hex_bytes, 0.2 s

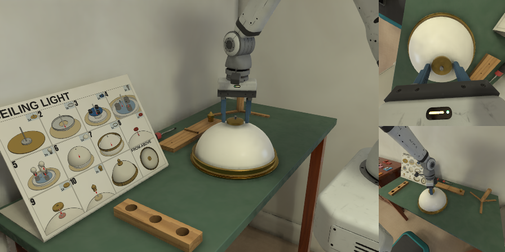R 136 362 980, -1 100 0, -99 -1 10, 59. Base. Camera 497, 0 37 93, 100 1 0

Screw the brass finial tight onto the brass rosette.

79A81A7838038027AC66F800800800
